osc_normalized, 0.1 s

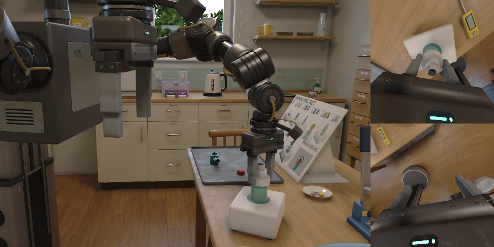R 388 -417 360, 0 0 -100, 0 -100 0, 110. L 596 -13 133, 0 0 -100, -72 -70 0, 52. Base. Camera 525 -812 442, -16 96 -21, 99 16 1

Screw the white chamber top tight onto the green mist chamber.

[0.000, 0.000, 0.000, 0.000, 0.000, 0.000, -1.00, -0.002, -0.003, -0.002, -0.002, -0.001, -0.334, 0.08, 0.000, 0.000, 0.000]
